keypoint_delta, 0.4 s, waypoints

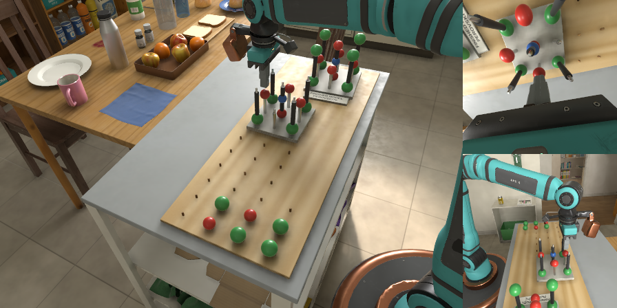R 55 556 863, 0 100 0, -48 0 -88, 0. Camera 689, -5 69 72, 100 7 0

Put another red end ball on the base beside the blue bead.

R493424433517500536479500466
